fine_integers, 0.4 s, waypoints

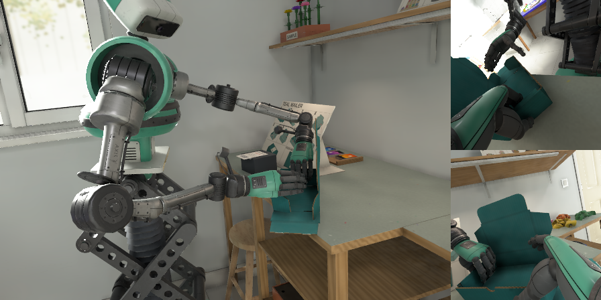R 412 -72 82, 61 65 -45, 79 -52 32, 96, tips 15 -19 120, 21 114 120, 4 114 121, -13 114 117, -28 110 98. L 508 83 28, -1 -1 -100, 48 88 -1, 3, tips 17 -38 123, 21 -57 124, 4 -55 123, -13 -56 122, -28 -57 109. Base. Camera 180 -1002 422, 7 97 -23, 99 -9 -9
41181,-7161,8229,-20682,-13937,-14967,9600,1484,-1882,11971,2077,11365,11990,410,11369,12127,-1267,11374,11742,-2787,11019,9799,50841,8330,2806,-7766,-30369,207,334,1724,-3793,12302,2111,-5727,12404,426,-5526,12316,-1256,-5559,12158,-2773,-5749,10932,0,0,0

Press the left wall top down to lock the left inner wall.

44833,-478,7229,-20689,-13950,-15009,9600,1490,-1009,12413,2074,10185,12551,411,10238,12590,-1264,10268,12131,-2787,10151,10360,50841,8330,2806,-7776,-30364,227,0,1525,-5793,11504,2003,-4443,11899,459,-4435,11717,-1255,-5404,12157,-2767,-5592,10929,-2,2,4
